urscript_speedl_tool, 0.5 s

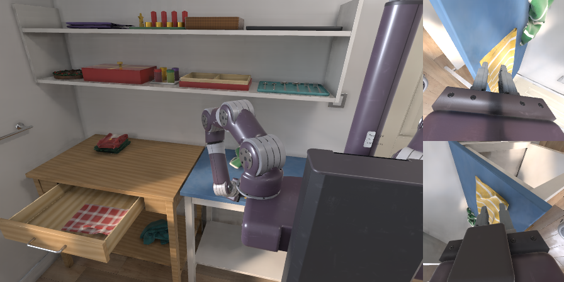R 700 682 834, -14 57 81, 13 82 -56, 26. L 164 688 912, 51 57 64, 36 -82 45, 26. Base. Camera 1537, 0 42 91, 100 -1 0

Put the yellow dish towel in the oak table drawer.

speedl(in_tool([-0.001, 0.001, -0.002, 0.00, 0.00, 0.00]), a=5) # right
rq_move(183) # right
speedl(in_tool([0.000, 0.000, -0.001, 0.00, 0.00, 0.00]), a=5) # left
rq_move(184) # left
set_base([0.000, 0.000, 0.000])
